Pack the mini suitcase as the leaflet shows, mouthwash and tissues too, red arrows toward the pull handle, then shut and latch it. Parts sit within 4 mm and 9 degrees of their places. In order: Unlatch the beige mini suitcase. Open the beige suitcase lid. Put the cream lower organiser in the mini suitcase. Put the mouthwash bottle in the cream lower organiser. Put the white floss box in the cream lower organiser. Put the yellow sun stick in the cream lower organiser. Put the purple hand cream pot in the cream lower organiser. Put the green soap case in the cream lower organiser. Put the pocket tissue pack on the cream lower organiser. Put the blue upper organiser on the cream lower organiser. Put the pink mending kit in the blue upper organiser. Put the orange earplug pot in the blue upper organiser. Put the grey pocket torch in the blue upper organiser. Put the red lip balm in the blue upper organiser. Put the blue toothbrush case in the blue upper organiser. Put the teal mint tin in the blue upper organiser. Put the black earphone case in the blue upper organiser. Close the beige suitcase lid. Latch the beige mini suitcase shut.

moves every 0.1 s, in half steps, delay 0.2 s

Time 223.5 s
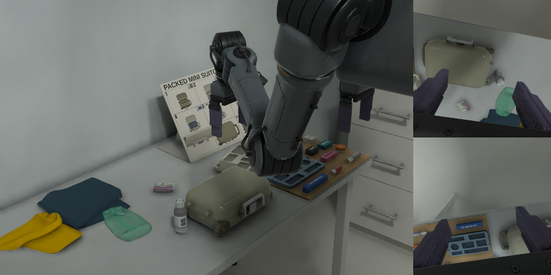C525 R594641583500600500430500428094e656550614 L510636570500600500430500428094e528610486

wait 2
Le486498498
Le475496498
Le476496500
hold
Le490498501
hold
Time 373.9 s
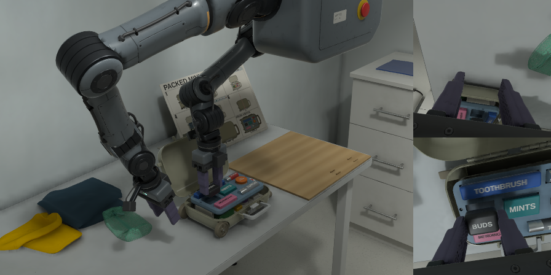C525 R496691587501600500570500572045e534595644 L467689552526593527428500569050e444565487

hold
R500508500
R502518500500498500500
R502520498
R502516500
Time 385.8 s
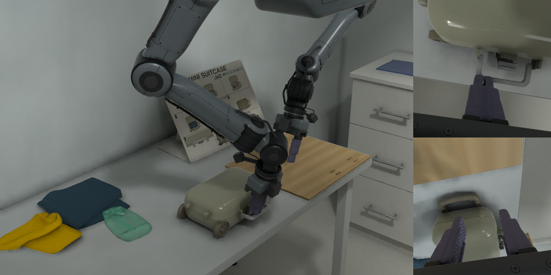C525 R550685622474593473572500430050e618576683 L527698569479595521569500572002e465590554

R451492483 L522520497512500512500e559540449
R453492483 L512524500510500513500e562536454
R453492485 L511524506510500511500e562528471
R447498484 L510532513512502510500e567524476
R434508477 L509546517514502514500e581524474
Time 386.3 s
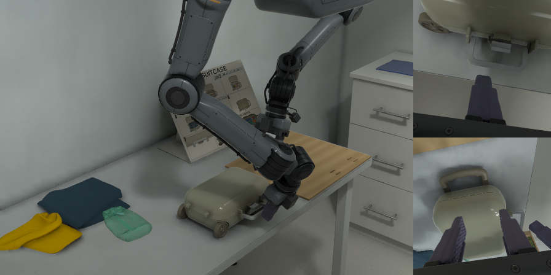C525 R536682617474593473572500430050e607581681 L534703568468590530569501572000e481599548

R427516474 L501542518512500512500e573518475
R430522478 L491524522507500507500e540508480
R437526481 L485512518e514504486
R445526482 Le503502493
R464524487 L500502500502500500500
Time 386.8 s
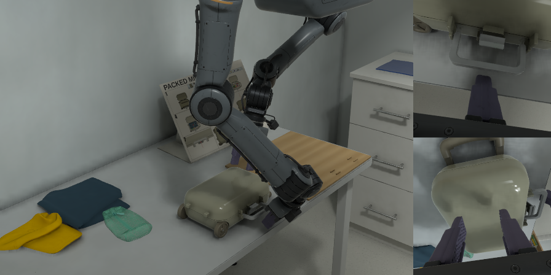C525 R518686611474593473572500430050e591587674 L534712574460583539570501572000e499604541

R485522496 L502500500
R498516500
hold
hold
hold
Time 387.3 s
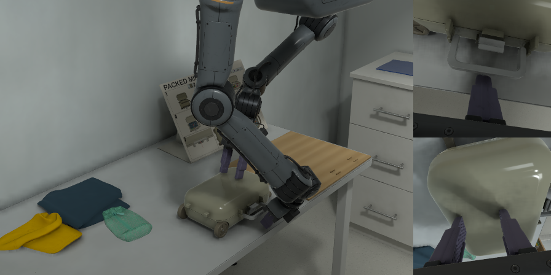C525 R511690609474593473572500430050e583590668 L533712574460583539569500572000e499604540

hold
L495492505
L491484509e484498500
L489478510e483498494
L491476507e483498492
L487476510498498498500e476496489
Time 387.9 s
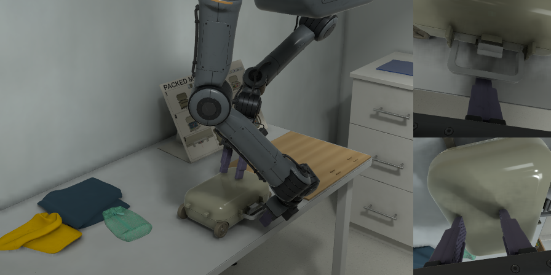C525 R511690609474593473572500430050e583590668 L532710575460583539569500572000e497604541

L486478512493498495500e469494482
L488482512491500491500e462492475
L489486510488500488500e460490476
L491490507490500487500
L493492507492500489500
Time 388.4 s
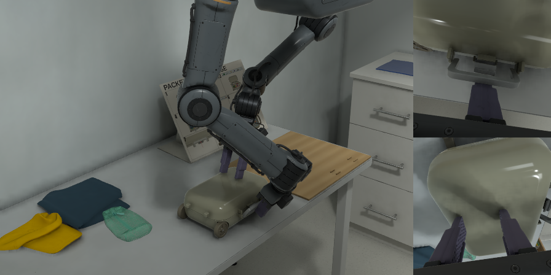C525 R511690609474593473572500430050e583590668 L529704578463586535569501572000e490603536

L495494505493500493500
L495496505495500495500
L496498503497500496500
hold
hold
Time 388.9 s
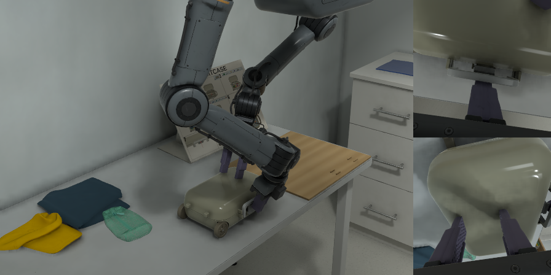C525 R511690609474593473572500430050e583590668 L528702580471592528569500572000e483600532

R502492500 L507492491
R505476503 L511482478498500498500
R514456514 L497470466493500493500
R528446528 L473462455488500488540
R536442539e542466550 L460458449484500484500
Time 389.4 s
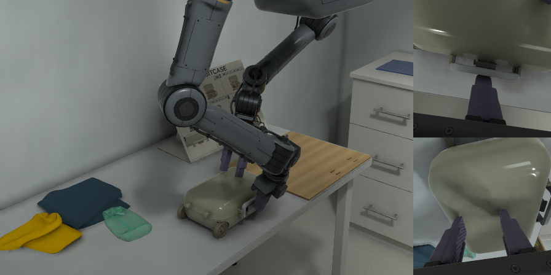C525 R511688609474593473572500430050e584589669 L529700577472592527569500572000e481600531

R543444546 L456456448483500482500
R545446548 L456454448483500482500
R543450542 L458452446483500482500
R533462532 L458454448483500482500
R521476521 L461460453485500484500
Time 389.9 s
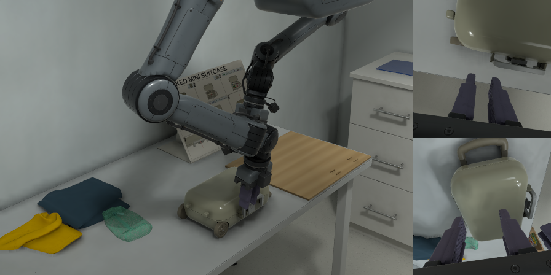C525 R522672620473593474572501430050e597580682 L519688564486598513569500572029e466588510

R510488511 L468470462488500488500
L480480475491500491500
L492490487
hold
hold
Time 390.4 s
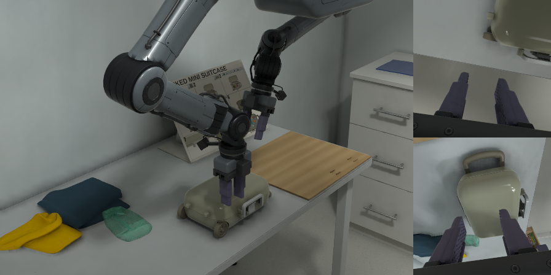C525 R527666625473593473572500430050e603576686 L510678553499600501569500573040e463576493

hold
hold
hold
hold
hold
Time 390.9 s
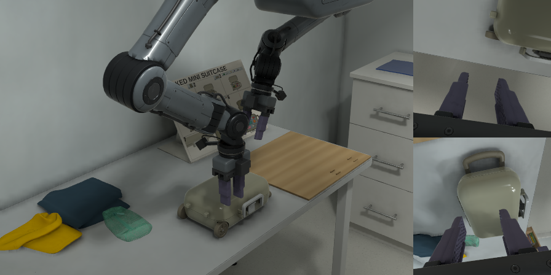C525 R527666625474593473572500430050e603576686 L509678552500600500569500573040e463575492

hold
hold
hold
hold
hold
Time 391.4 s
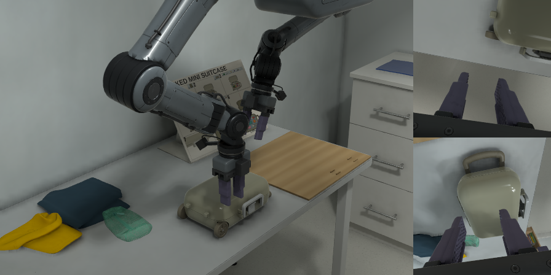C525 R527666625474593473572500430050e603576686 L509678552500600500569500573040e463575492

hold
hold
hold
hold
hold
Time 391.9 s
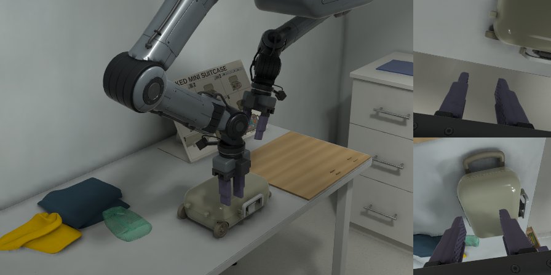C525 R527666625474593473572500430050e603576686 L509678552500600500569500573040e463575492

hold
hold
hold
hold
hold
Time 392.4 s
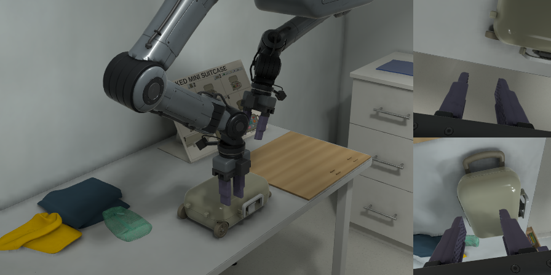C525 R527666625474593473572500430050e603576686 L509678552500600500569500573040e463575492

hold
hold
hold
hold
hold
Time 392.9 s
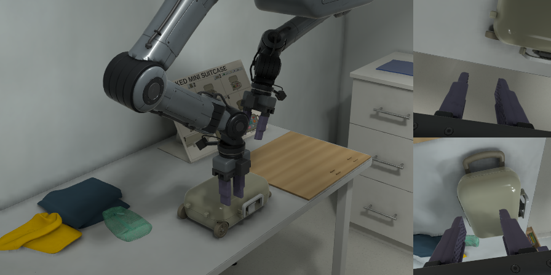C525 R527666625474593473572500430050e603576686 L509678552500600500569500573040e463575492

done
